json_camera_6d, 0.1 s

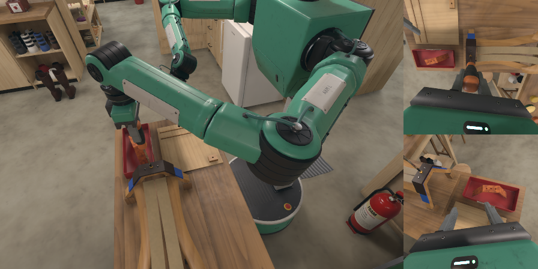R -155 -88 860, -44 86 26, -69 -51 52, 66. L -178 -4 597, 4 68 73, 11 73 -68, 29. Base. Camera 798, -3 -68 -73
{"right": {"position": [-0.155, -0.088, 0.860], "rotation": [-0.578, -0.047, -0.814, -0.686, -0.512, 0.517], "gripper": 0.066}, "left": {"position": [-0.178, -0.004, 0.597], "rotation": [0.993, -0.109, 0.044, 0.110, 0.726, -0.679], "gripper": 0.029}, "base": [0.000, 0.000, 0.000]}

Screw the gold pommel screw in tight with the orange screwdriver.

{"right": {"position": [-0.154, -0.089, 0.859], "rotation": [-0.578, -0.047, -0.815, -0.686, -0.513, 0.516], "gripper": 0.066}, "left": {"position": [-0.177, -0.005, 0.595], "rotation": [0.880, -0.369, 0.299, 0.474, 0.629, -0.617], "gripper": 0.014}, "base": [0.000, 0.000, 0.000]}
